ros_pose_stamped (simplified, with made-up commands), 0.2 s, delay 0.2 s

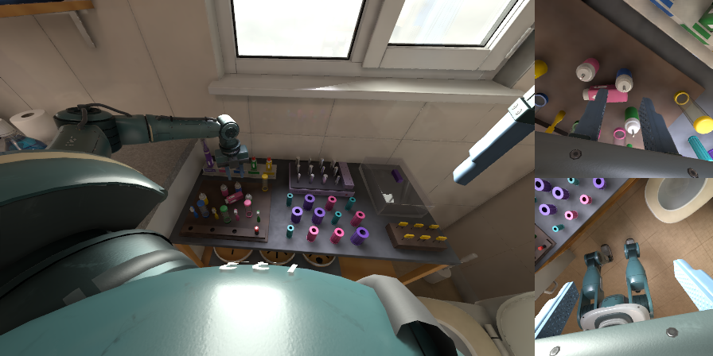R 327 -129 468, 0 0 -100, 0 -100 0, 110. L 442 403 105, 0 0 -100, 74 -67 0, 37. Base. Head 32 47. Camera 97 42 603, 58 36 -73, 53 -85 0
right_pose: {position: {x: 0.3274, y: -0.1292, z: 0.4677}, orientation: {x: -1.000, y: 0.000, z: 0.000, w: 0.000}}
right_gripper: {position: 0.1100}
left_pose: {position: {x: 0.4418, y: 0.4032, z: 0.1051}, orientation: {x: -0.915, y: -0.404, z: -0.002, w: 0.000}}
left_gripper: {position: 0.0369}
base: {forward: 0.0000, left: 0.0000, turn_left: 0.000}
head: {pan: 0.558, tilt: 0.816}

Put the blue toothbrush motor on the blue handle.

right_pose: {position: {x: 0.3278, y: -0.1290, z: 0.4676}, orientation: {x: -1.000, y: 0.000, z: 0.000, w: 0.000}}
left_pose: {position: {x: 0.4410, y: 0.4027, z: 0.0415}, orientation: {x: -0.915, y: -0.403, z: -0.001, w: 0.001}}
base: {forward: 0.0002, left: 0.0000, turn_left: 0.000}
